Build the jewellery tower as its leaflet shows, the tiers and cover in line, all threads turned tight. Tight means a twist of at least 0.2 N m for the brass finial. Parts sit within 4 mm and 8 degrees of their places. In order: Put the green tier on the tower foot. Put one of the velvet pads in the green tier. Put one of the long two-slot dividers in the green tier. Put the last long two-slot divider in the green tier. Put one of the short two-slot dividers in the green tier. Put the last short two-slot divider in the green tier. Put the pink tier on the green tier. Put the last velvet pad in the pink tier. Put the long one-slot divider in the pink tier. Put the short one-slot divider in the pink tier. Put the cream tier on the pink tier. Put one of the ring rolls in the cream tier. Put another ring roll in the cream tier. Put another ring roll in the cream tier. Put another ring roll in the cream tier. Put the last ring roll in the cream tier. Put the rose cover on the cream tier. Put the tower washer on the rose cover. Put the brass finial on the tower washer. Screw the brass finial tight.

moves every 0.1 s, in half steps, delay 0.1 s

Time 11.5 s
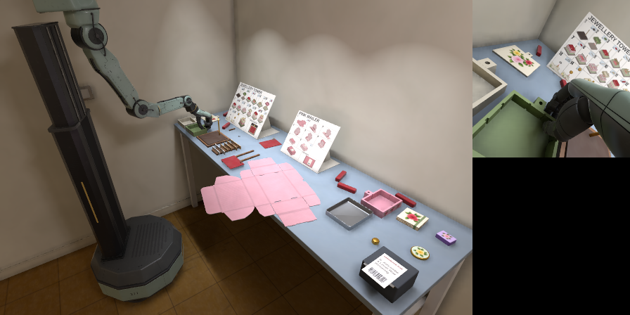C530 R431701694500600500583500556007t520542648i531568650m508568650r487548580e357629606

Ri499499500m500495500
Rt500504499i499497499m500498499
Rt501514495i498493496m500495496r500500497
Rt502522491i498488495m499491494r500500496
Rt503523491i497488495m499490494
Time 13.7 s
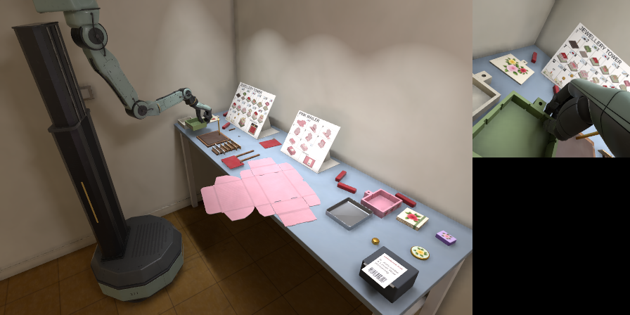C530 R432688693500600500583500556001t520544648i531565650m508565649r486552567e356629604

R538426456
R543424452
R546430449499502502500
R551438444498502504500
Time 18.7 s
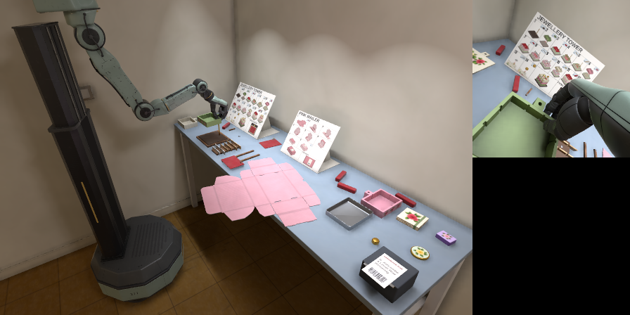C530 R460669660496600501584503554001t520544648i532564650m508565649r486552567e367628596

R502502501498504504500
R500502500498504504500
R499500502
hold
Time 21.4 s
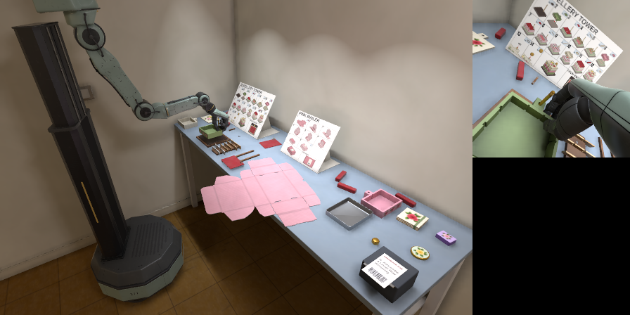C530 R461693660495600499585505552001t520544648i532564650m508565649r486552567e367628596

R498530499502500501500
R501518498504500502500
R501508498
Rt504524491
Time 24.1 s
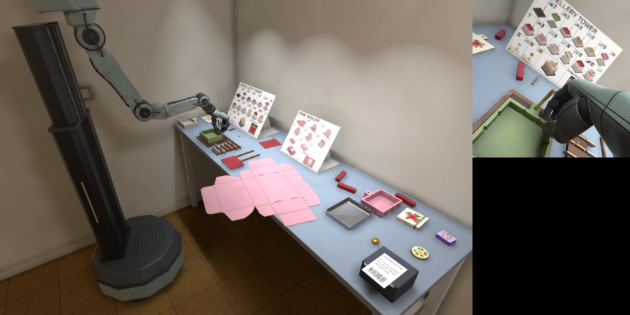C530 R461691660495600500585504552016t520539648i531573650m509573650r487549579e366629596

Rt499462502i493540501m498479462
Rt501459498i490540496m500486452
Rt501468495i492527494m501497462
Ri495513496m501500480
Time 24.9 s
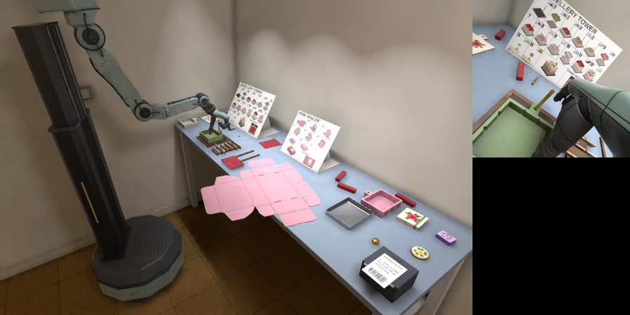C530 R461691660495600500585504552083t519487647i520625648m508553590r487549579e366629596

hold
R505498485t500508502i500492502
R514496467500502500500t500511502i500489502
R524494445500504500500t500513501i500487501
R530492428498506499500t500511500i500489500
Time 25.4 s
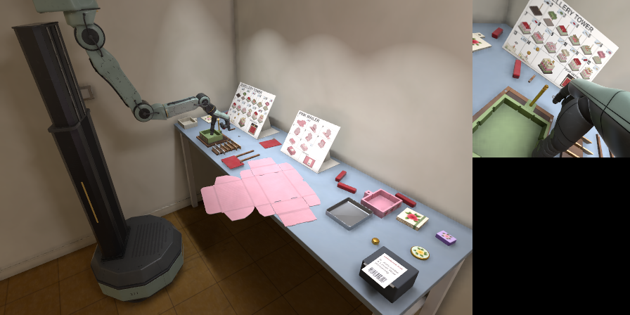C530 R463690655495600501586504551070t520495649i520616650m508553590r487549579e366629594

R533490416499506497500t500509500i500490500
R535488413499506497500t500509500i500490500
R536490411498506499500t500510500i500489500
R538492412500506500500t500510500i500489500
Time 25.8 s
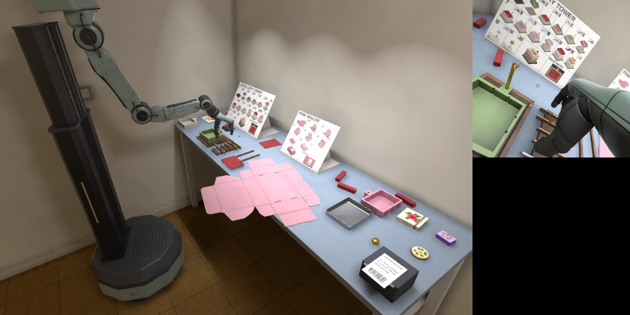C530 R471687634496600500588503547048t520509649i520600650m508553590r487549579e367630588

R538496410501506498500t500509500i500489500
R537500409499506497500t500509500i500489500
R536502411498506499500t500509500i500489500
R538504412498508499500t500509500i501489500
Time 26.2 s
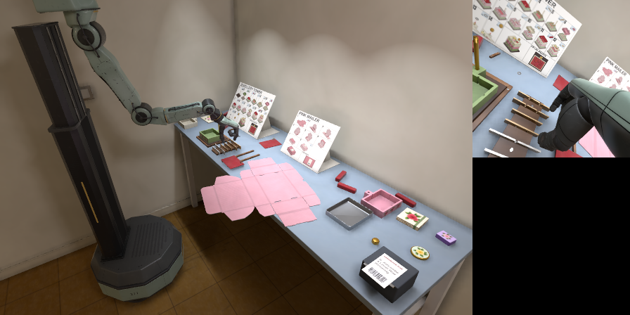C530 R478687616497600501590502543032t520519649i520589650m508552589r487549579e370629583

R538508412497508496500t500510500i501489500
R535510413497506496500t500511500i501489500
R536510411499506497500t500511500i500494500
R536512411498506499500t500505499i500498499
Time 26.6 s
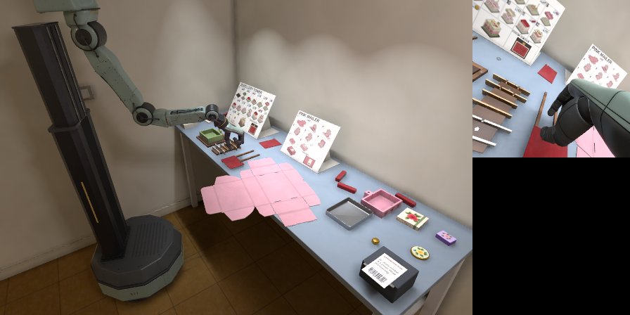C530 R488689594499600501593501538011t520533649i521574650m508552589r487549579e376627577

R534512419498506499500t500506498i501492498m500500499r500500499
R530512428499506497500t500501500i500498500m501500500r500500501
R518518453t500503501i500500501m500500501
R508522479t500502501m500500501r500500501
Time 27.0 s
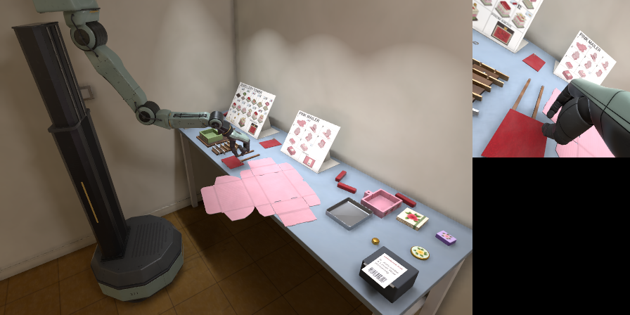C530 R494693579499600500594500535006t520537649i521571650m508552589r487549580e383623572

R502514496t500505499i501495499m500500499r500500499
Rt500502500i500501500m500500499r500499500
Ri500501500
Rm500500501
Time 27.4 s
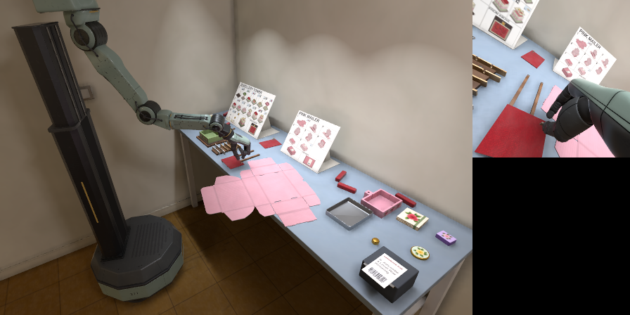C530 R494694578500600500594500535002t520540649i522571650m508552589r487548580e383623571

hold
Rr500501500
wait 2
R498514499
R498526499
R498528499
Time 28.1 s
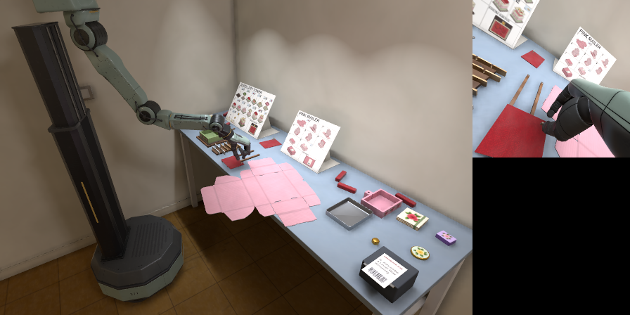C530 R494696578500600500594500535003t520540649i522572650m508552590r487549580e383623571

R500524500
R500514500
hold
hold
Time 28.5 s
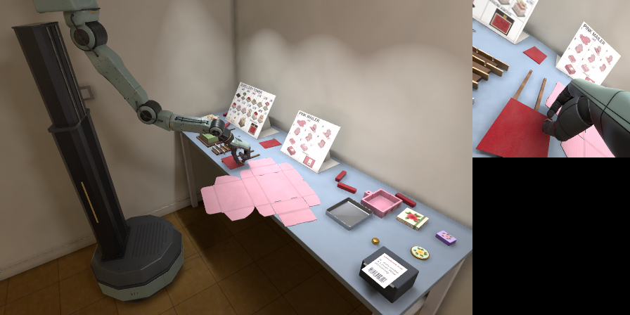C530 R494701578500600500594500535003t520540649i522572650m508552590r487549580e384623571

Rt500503499i500499500
Rt500506499i500495500
Rt500506500
Ri501495500
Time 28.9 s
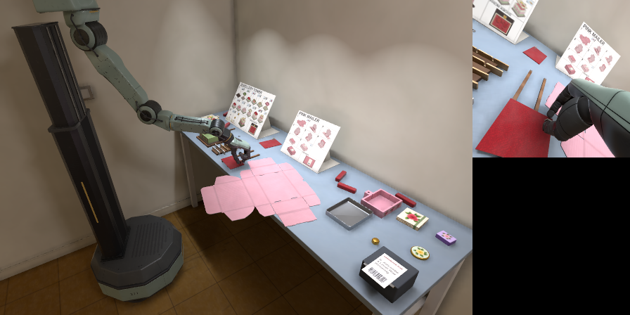C530 R494701578500600500594500534000t520543649i522571650m508552590r487549580e384623571

Rt500504500i501495500
Rt500505500i501495500
Rt500503499i500497499m500500499r500500499
Rt501506497i501494497m500500496r500500496
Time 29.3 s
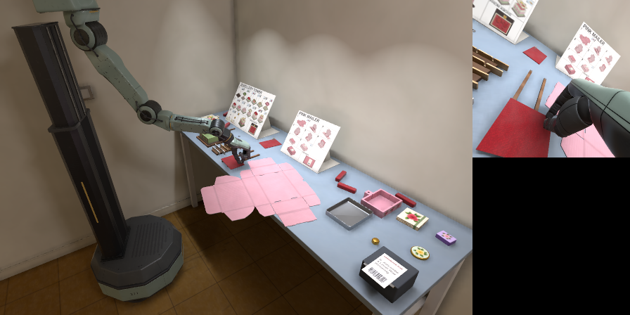C530 R494701578500600500594500534000t520547649i522566651m508552590r487549580e384623571

hold
R500490500t501508498i501493498m500500496r500500496
R500478500m500500496r500500497
R500470500m500500496r500500497
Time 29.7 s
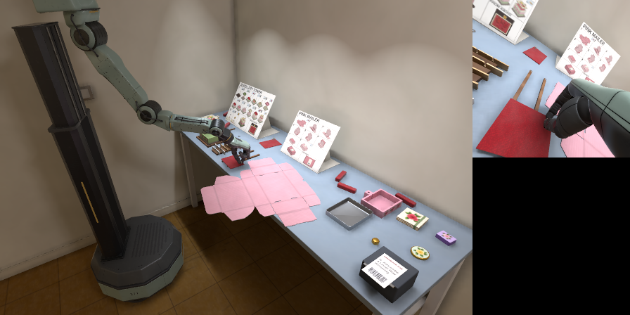C530 R494700578500600500594500534000t520547648i522565650m508553586r487549576e384623571

R498472499t500507498i501492498m500500496r500500497
R500484500m500500496r500501497
R500496500
Rt501507498m500501497r500501498
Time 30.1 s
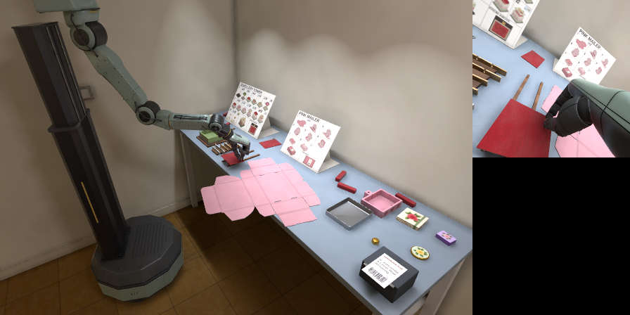C530 R494695578500600500594500534000t519548649i522565651m508553580r487549572e383623571

hold
Rr500501498
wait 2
R493490514501500498500
R483482532502500496500
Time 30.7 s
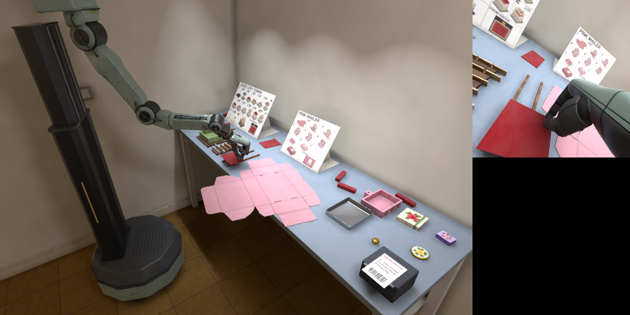C530 R494694578500600500594500534000t519547649i522565651m508554578r487551569e381624572

R471476557503500495500
R458474580503500493500
R453474590504498491500
R452474592506498492500
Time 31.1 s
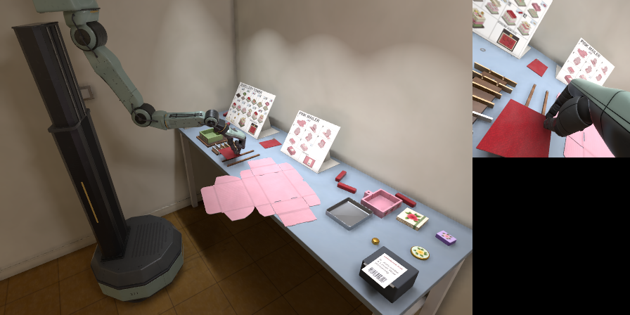C530 R488690590504600502594495534000t519547649i522565651m508554578r487551569e373628576

R452474592506498492500
R454478593507498490500
R453482595507498490500
R450486596506498492500
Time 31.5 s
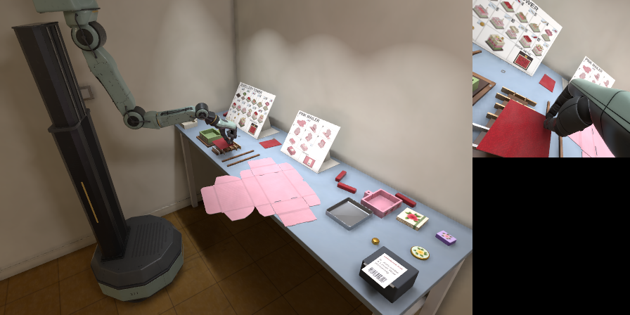C530 R478684611512599506593487535000t519547649i522565651m508554578r487551569e359633580

R450490596506498492500
R451494594506498492500
R451498594506498492500
R451500594507498490500
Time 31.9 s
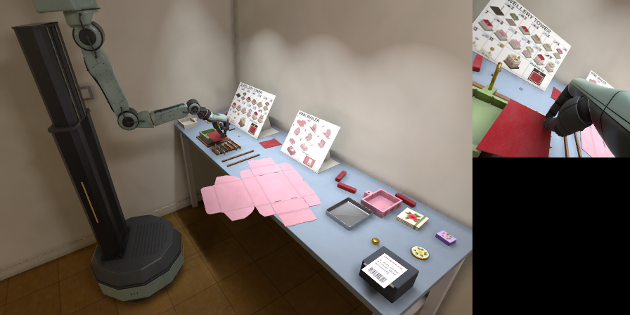C530 R466681635519598510591479536000t519547649i522565651m508554578r487551569e348635582

R452502592506498492500
R456502583506498492500
R471510557
R484518528502498496500
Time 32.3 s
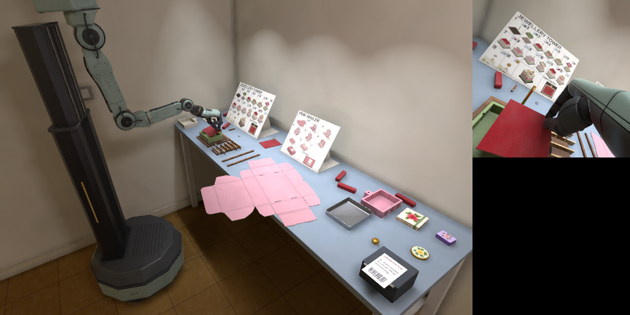C530 R456682654526596513589471535000t520547649i522565651m508554578r487551569e345635583

R495512511
R497506501502500501500
hold
hold
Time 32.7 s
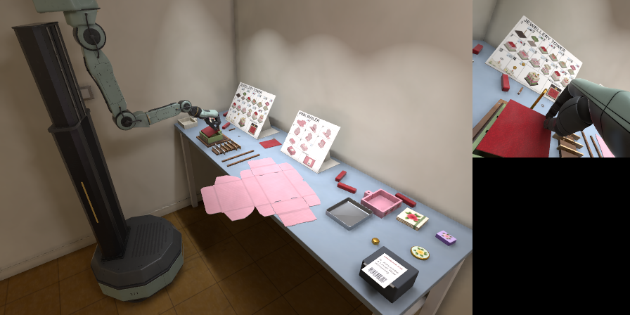C530 R455684656527595514589470536000t519547649i522565651m508554578r487551569e344635583

hold
hold
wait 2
R500510500
R500520500
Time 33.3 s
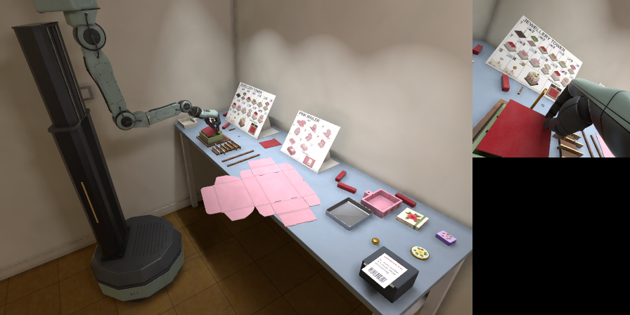C530 R455685656526595514589470536000t519547649i522565651m508554578r487551569e344635583

R500526500
R500528500
R500528500
R500524500t501506498i501495498
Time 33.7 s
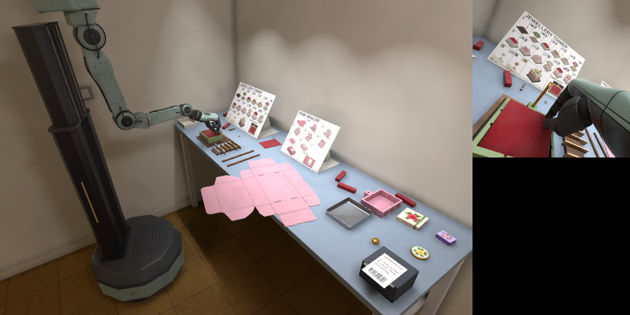C530 R455690656526595514589470536000t519547649i522565651m508554578r487551569e345635584

R499514497t500502499i500498499
Rt500499500i500501500
hold
Rt500499500i500501500
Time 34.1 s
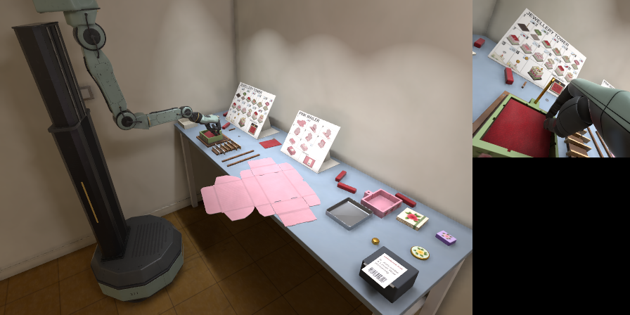C530 R455693656526595514589470535000t519546649i522566651m508554578r487551569e345635584

Rt500499500i500501500
Rt500497500i499503500
Rt500496500i499504500
Rt500497500m500500502r500499503
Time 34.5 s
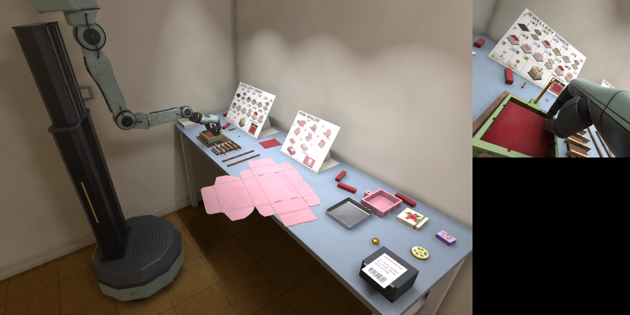C530 R455693656526595514589470535000t519543649i521569651m508554578r487551569e345635584

Rr500499506
Rm500497506r500498508
R500498500
R500494500m500498505
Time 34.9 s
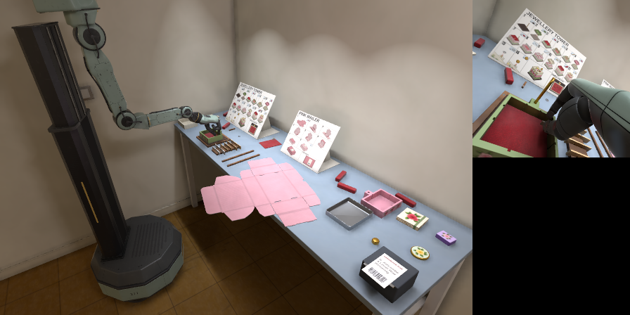C530 R455693656526595514589470535000t519542649i521570651m508552582r487549576e345635584

R500492500
R500492500i500499500m500500503r500500501
R500494500r500500502
Rm500501502
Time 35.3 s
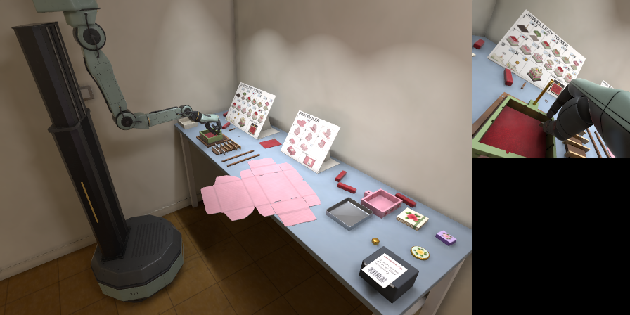C530 R455691656526595514589470536000t519542649i521570651m508551586r487549578e345635584

Rm500501502
hold
Rm500501502
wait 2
R509490491499500502500i500501500
R523480480497500505500
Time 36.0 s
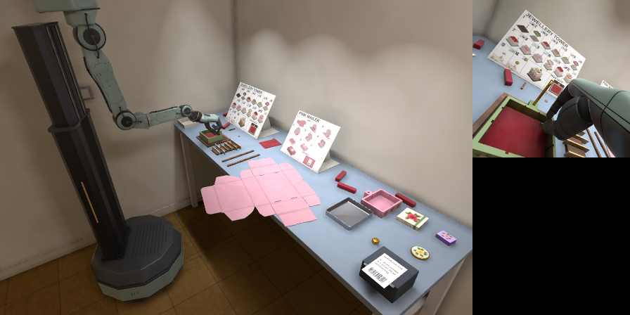C530 R455691656526596514589471536000t519542649i521570651m508552589r487549579e345635584

R544476463494500513500
R562480448489500519500
R573492439488500521500
R577508437488500521500
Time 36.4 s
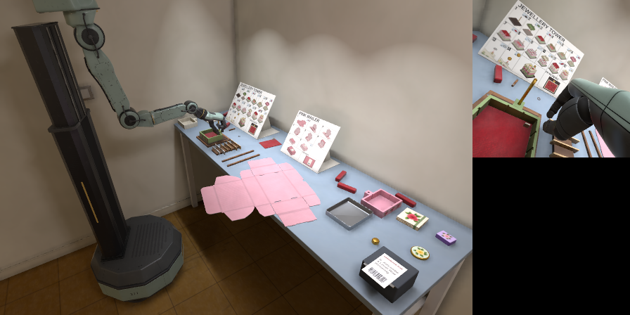C530 R463687648518598510591480537000t519542649i521571651m508552589r487549579e352634586

R571522439488500521500
R561530447489502519500
R538532467492502512500
R516528485
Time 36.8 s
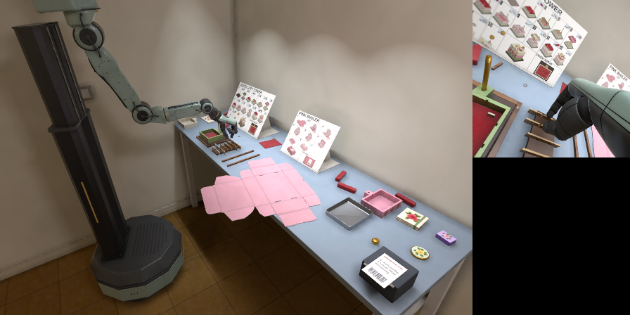C530 R478691634502600502593498538000t519542649i521571651m508552590r487549579e370629589

R502516496498500499500
R498504499
hold
hold
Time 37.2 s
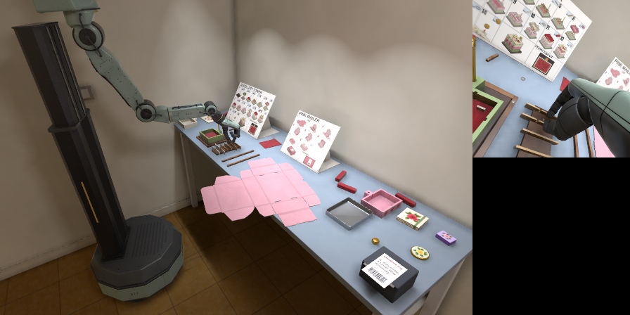C530 R480695632500600500593500537000t519542649i521571651m508552590r487549579e373627589

hold
R500514500
R500526500
R498528499
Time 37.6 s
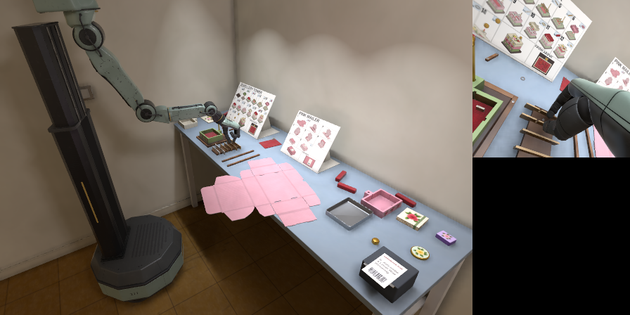C530 R480696632500600500593500537000t519542649i521571651m508552590r487549579e373627589

R501524498
R501514498
Ri500501500
R498504499
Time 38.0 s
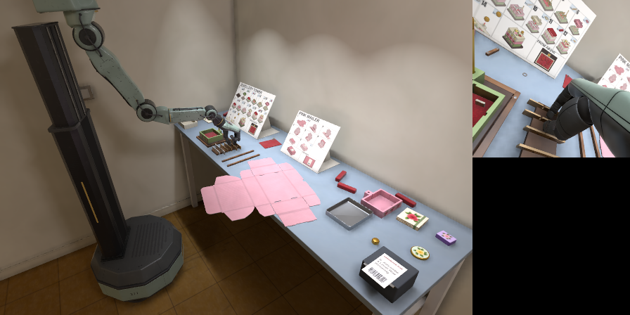C530 R480701632500600500593500537000t519542649i522569650m508552590r487549579e374627590

Rt500503500i500498500
Rt500506500i500495500
hold
Rt500506500i501493500
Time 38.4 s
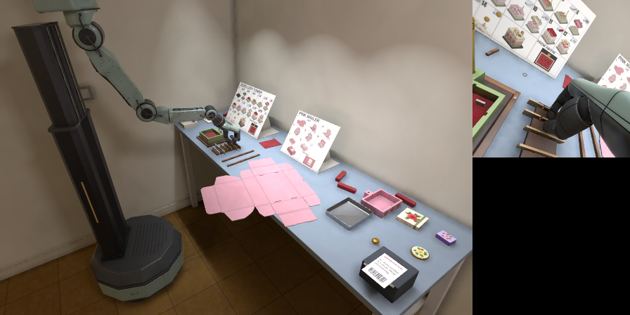C530 R480701632501600500593499537000t519546649i522568651m508552590r487549579e374627590

R498502499t501504498i501495498m500500499
R498492499t501507497i501493497m500500496r500500497
R498482499
R500472500t500507498i501493498m500500496r500500496
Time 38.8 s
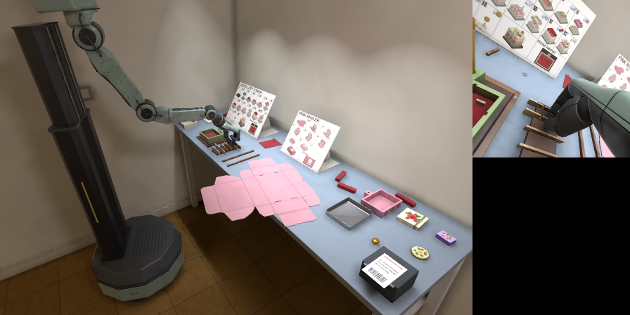C530 R480700632500600500593500537000t520547649i522565650m508552588r487549579e373627589

R500472500m500500496r500500497
R500482500m500500496r500500497
Rt501507498m500500496r500500497
Rm500500496r500501497
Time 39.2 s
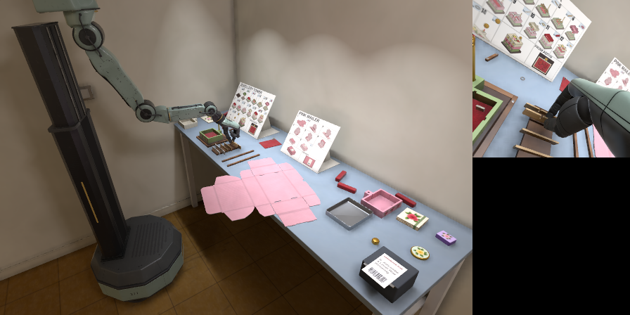C530 R480695632500600500593500537000t519547649i522565650m508552583r487549574e373627589

hold
Rm500501498r500501498
hold
Rm500501499r500501498
hold
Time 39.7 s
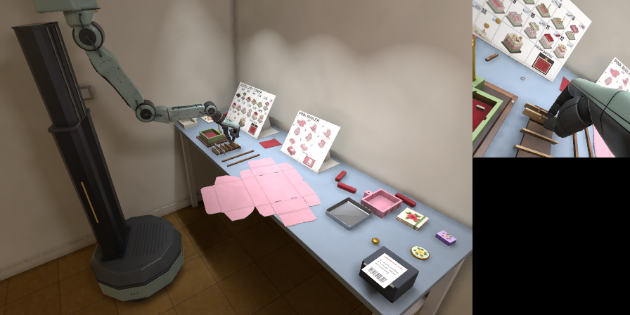C530 R480695632500600500593500537000t519547649i522565650m508554578r487550570e373627589

R499498502
R493488506
R481476513
R465462523501500498500
R451454534502500496500
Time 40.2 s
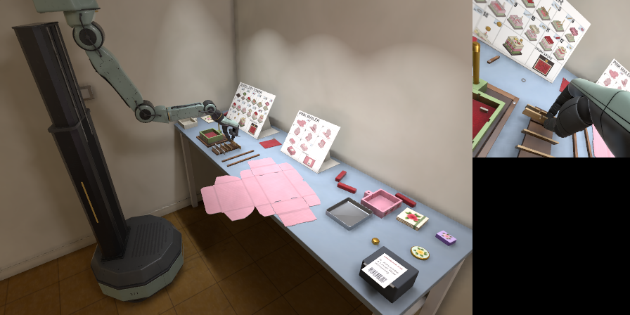C530 R478693633500600500593500537000t519547649i522565650m508554578r487551569e371628589

R441450541503500495500
R437450543503500495500
R431464547502500496500
R427482552502500496500
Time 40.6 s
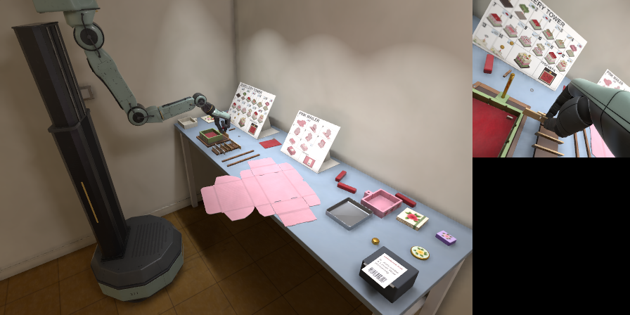C530 R466682642505600502593495537000t519547649i522565650m508554578r487551569e360632588

R426504553502500496500
R427522552504500497500
R432530545504500497500
R442530539502500496500
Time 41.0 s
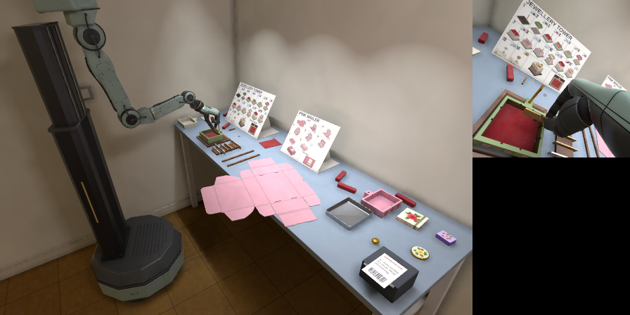C530 R450682653508600503593491537000t519547649i522565650m508554578r487551569e349634587

R464528525
R483526512
R496516505502498501500
hold
